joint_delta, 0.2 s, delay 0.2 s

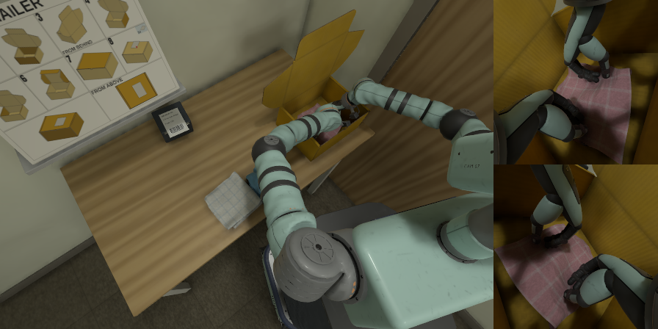R joints 59 40 -62 69 93 -64 12, 555 -157 20, -24 -9 -97, 71 66 -23, 7, tips 13 29 104, 18 49 105, 3 49 105. L joints 76 13 -83 66 71 -73 101, 513 -71 22, -23 -9 -97, -97 2 23, 7, tips 13 -29 105, 18 -49 105, 3 -48 105. Torso joints 267. Base. Camera 64 361 897, 40 -14 -91, -26 -96 3

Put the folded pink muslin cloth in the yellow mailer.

R499499502496498505493500t500500500i500500500m500500499 L501499503479499511478503t500500500i500498501m500496501 B500500500
